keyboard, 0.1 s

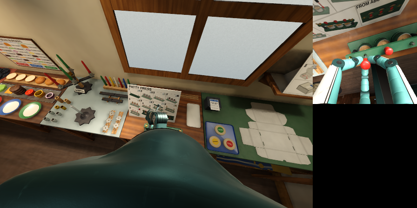R -23 736 272, -1 100 1, 56 1 -83, 16, tips 0 -14 151, 14 8 151, -16 9 151. Base. Camera 887, 0 86 51, 100 0 0

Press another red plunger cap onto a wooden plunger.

> f2 x15
